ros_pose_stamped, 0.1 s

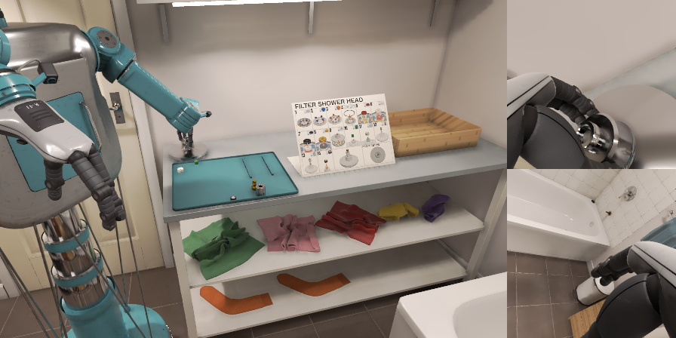R 524 -217 1229, 0 0 -100, 100 0 0, 96, tips 15 -12 123, 21 106 124, 4 106 125. L -62 668 861, 0 0 -100, 91 -41 0, 50, tips 15 -14 124, 24 -79 125, 6 -79 125. Base. Camera 898 -427 1465, -43 77 -47, 88 48 -3
right_pose: {position: {x: 0.5244, y: -0.2169, z: 1.2286}, orientation: {x: -0.707, y: -0.707, z: 0.000, w: 0.001}}
right_gripper: {position: 0.0960}
right_thumb: {thumb_x: 0.0150, thumb_y: -0.0120, thumb_z: 0.1231}
right_index: {index_x: 0.0212, index_y: 0.1056, index_z: 0.1243}
right_middle: {middle_x: 0.0040, middle_y: 0.1063, middle_z: 0.1253}
left_pose: {position: {x: -0.0615, y: 0.6676, z: 0.8610}, orientation: {x: -0.841, y: -0.541, z: -0.002, w: 0.000}}
left_gripper: {position: 0.0504}
left_thumb: {thumb_x: 0.0149, thumb_y: -0.0141, thumb_z: 0.1243}
left_index: {index_x: 0.0245, index_y: -0.0795, index_z: 0.1251}
left_middle: {middle_x: 0.0061, middle_y: -0.0795, middle_z: 0.1248}
base: {forward: 0.0000, left: 0.0000, turn_left: 0.000}

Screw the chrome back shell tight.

right_pose: {position: {x: 0.5241, y: -0.2160, z: 1.2289}, orientation: {x: -0.707, y: -0.707, z: 0.000, w: 0.001}}
left_pose: {position: {x: -0.0612, y: 0.6686, z: 0.8565}, orientation: {x: -0.944, y: -0.330, z: -0.002, w: 0.000}}
left_gripper: {position: 0.0360}
left_thumb: {thumb_x: 0.0176, thumb_y: -0.0428, thumb_z: 0.1180}
left_index: {index_x: 0.0229, index_y: -0.0639, index_z: 0.1224}
left_middle: {middle_x: 0.0060, middle_y: -0.0649, middle_z: 0.1212}
base: {forward: 0.0001, left: 0.0000, turn_left: 0.000}
